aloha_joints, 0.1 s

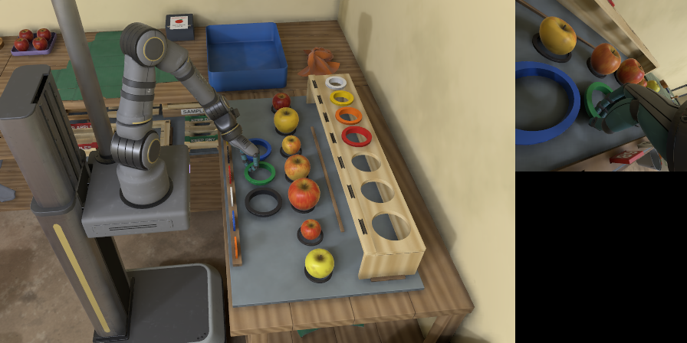R joints -66 15 -28 138 -58 35 130, 362 109 32, 0 0 -100, 76 -65 0, 6, tips 13 29 105, 18 48 105, 3 47 105. Torso joints 512. Base. Camera 279 -925 1028, 7 71 -70, 99 -10 0
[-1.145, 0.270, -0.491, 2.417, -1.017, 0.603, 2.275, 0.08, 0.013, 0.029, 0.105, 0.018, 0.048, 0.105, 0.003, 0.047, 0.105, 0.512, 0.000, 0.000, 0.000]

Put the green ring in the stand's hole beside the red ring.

[-1.115, 0.129, -0.495, 2.382, -0.945, 0.715, 2.092, 0.00, 0.013, 0.038, 0.102, 0.017, 0.043, 0.103, 0.003, 0.043, 0.104, 0.512, 0.000, 0.000, 0.000]
